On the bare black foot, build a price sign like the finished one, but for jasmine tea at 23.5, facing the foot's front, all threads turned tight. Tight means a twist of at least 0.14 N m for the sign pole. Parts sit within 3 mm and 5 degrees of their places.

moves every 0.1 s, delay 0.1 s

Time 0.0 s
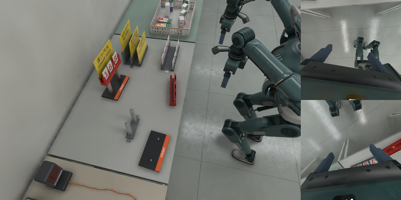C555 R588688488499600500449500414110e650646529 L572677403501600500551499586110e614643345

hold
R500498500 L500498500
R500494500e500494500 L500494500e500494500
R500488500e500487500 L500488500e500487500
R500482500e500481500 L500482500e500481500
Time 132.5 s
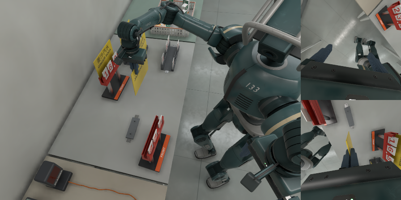C555 R468665400500600499405500531002e504632463 L552632283500600501473499596110e623600274

R508498445e489490459
R508500445e492491458
R508500444
R509501444
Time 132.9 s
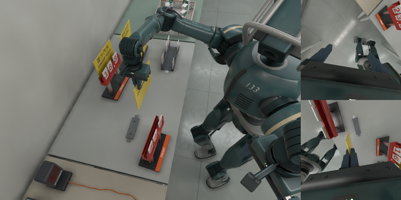C555 R472664378500600499405500532002e501628445 L552632283500600501473499596110e623600274

R508501445
R508502445499500501500
R508501445
R509501444
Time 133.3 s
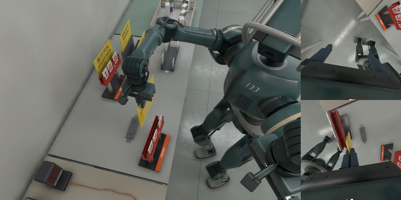C555 R477665355499600499405500532002e502627424 L552632283500600501473499596110e623600274

R508501446
R507501456
R505501468
R502501482
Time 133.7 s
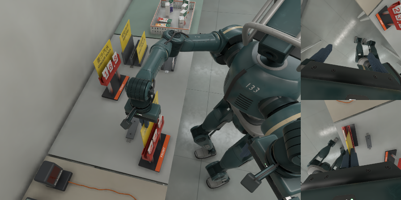C555 R480665336499600499405500532002e508628405 L552632283500600501473499596110e623600274

R501500492
hold
hold
hold
hold
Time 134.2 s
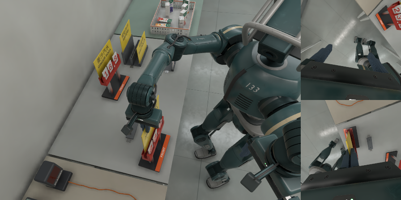C555 R481665334499600498405500532002e509628403 L552632283500600501473499596110e623600274

hold
R497504501501500499500
R494508502
R494511502
R494510502
R496509502
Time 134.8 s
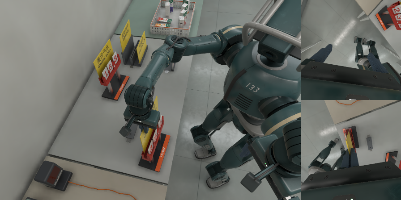C555 R479669334500600499405500532002e508630402 L552632283500600501473499596110e623600274

R498507501
R499505501
R498502501
R498502500
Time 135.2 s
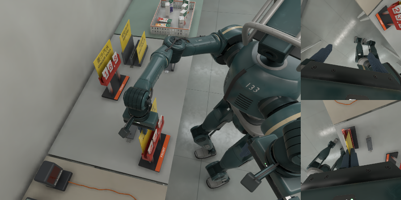C555 R478671335500600499405500532002e507631403 L552632283500600501473499596110e623600274

R500504500
R501506500
R501506500
hold
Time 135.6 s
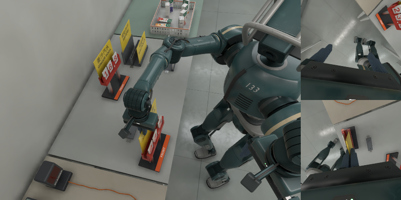C555 R478673335500600499405500532002e507632403 L552632283500600501473499596110e623600274

hold
hold
hold
hold
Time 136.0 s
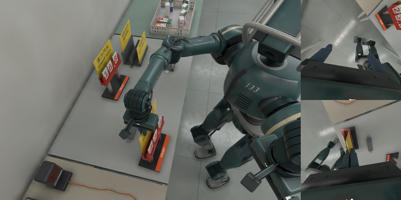C555 R478674335500600499405500532002e507632403 L552632283500600501473499596110e623600274

hold
R500505500
R500510500
R499513500
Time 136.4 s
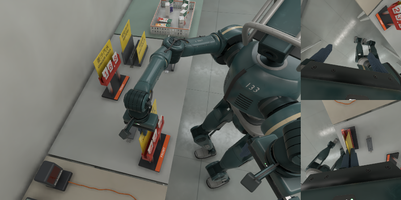C555 R478675335500600499405500532002e506633404 L552632283500600501473499596110e623600274

R499511501500501499500
R499508501
R500505500
R500503500
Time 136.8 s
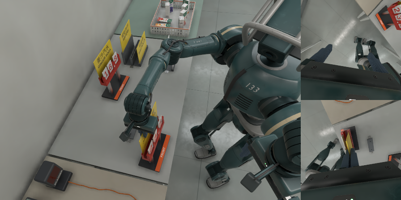C555 R477679335501600499406501533002e506635404 L552632283500600501473499596110e623600274

R500501500500499500510
R500500500500500500507
R500500500500500500500
hold
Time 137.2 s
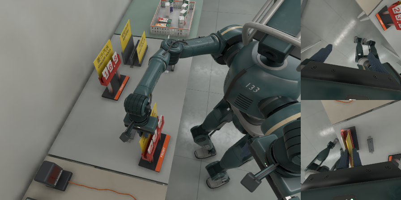C555 R477680335501600499406501533008e505635404 L552632283500600501473499596110e623600274

hold
hold
hold
hold
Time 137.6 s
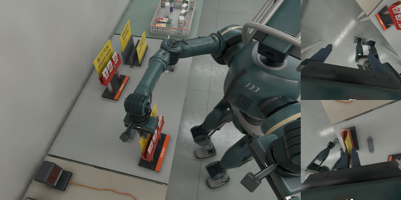C555 R477680335501600499405501532008e505635404 L552632283500600501473499596110e623600274

hold
R500496500
R499491500
R499484500
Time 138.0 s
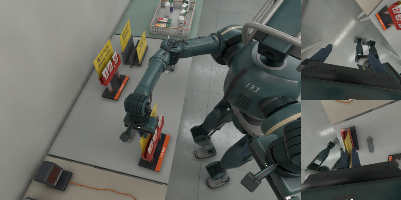C555 R477679335501600499405501532008e506635404 L552632283500600501473499596110e623600274

R499479500
R500474500
R501472500500500500540
R505471499500500500540
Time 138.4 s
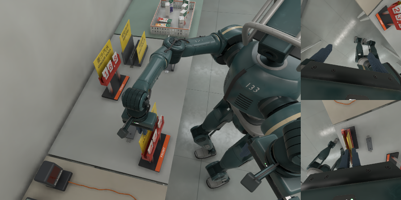C555 R477670335501600499405501532008e509630402 L552632283500600501473499596110e623600274

R511474496500500500540
R525482490500500500540
R538492485500500500540
R544498483500500500540
